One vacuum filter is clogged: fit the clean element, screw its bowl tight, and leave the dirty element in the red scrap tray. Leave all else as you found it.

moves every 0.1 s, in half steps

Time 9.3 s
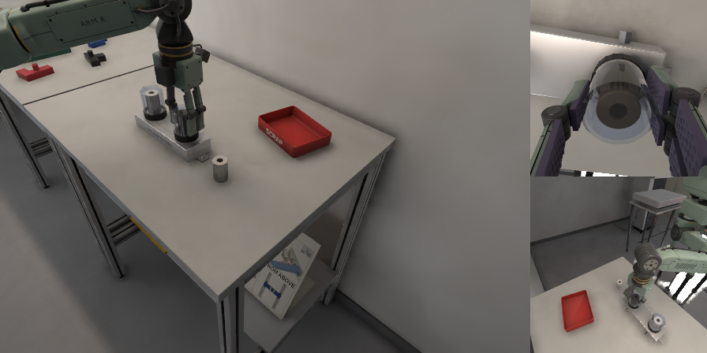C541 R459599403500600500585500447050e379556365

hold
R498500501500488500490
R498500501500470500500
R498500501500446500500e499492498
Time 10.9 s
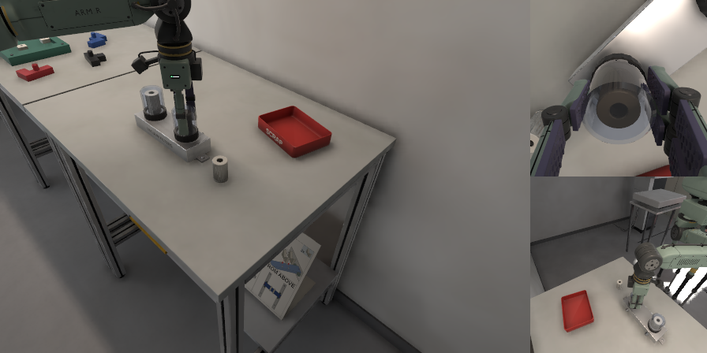C541 R459599403500600500480500598050e379546362

R499500503500382500500e502474492
R499500503500382500500
R499500503500382500500e502498499
R499500503500384500500
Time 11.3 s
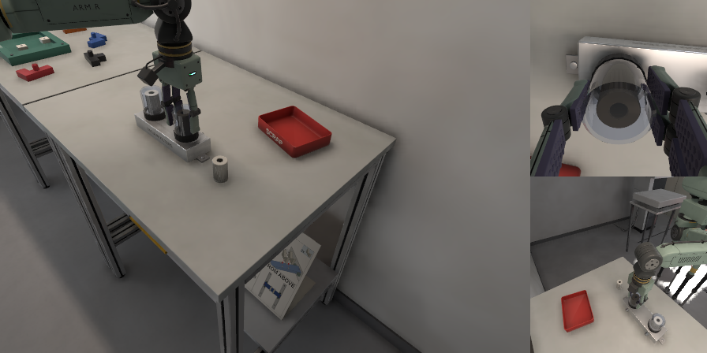C541 R459599403500600500414500552050e379543361

R499500503500384500500
R499500503500386500500e501504502
R499500503500384500500
R499500503500382500500
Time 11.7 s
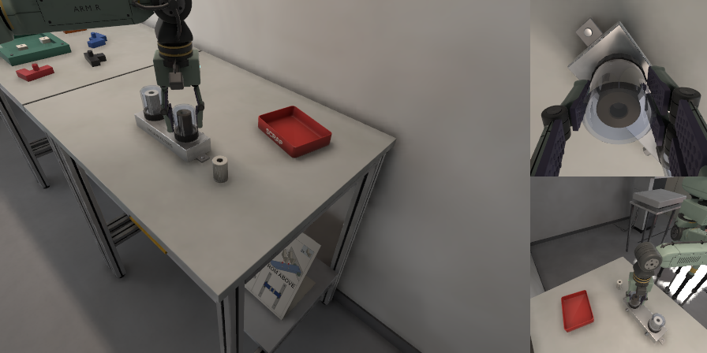C541 R459599403500600500404500473050e379543361

R499500503500382500500e498504501
R499500503500384500500
R499500503500384500500
R498500501500384500500e502478492
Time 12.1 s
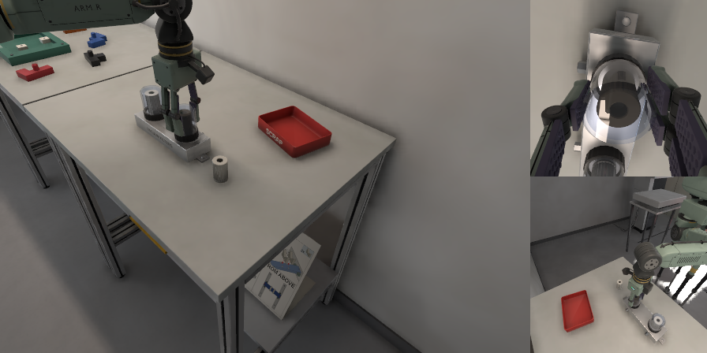C541 R459598403500600500454500411050e379543361

R498500501500388500500
R498500501500428500500
R498500501500472500500
hold
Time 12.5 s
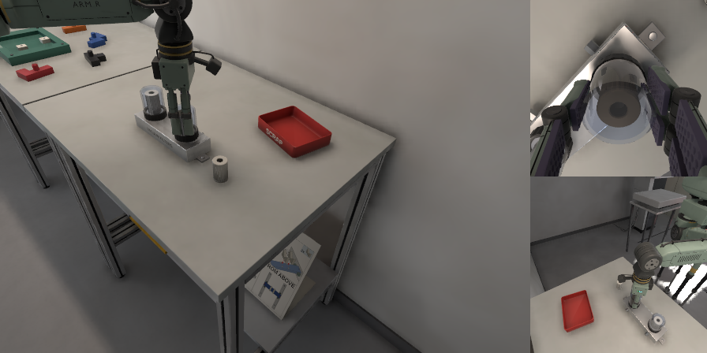C541 R459598403500600500505500400050e380540360

hold
R498500501500500500510
R498500501500500500508
hold
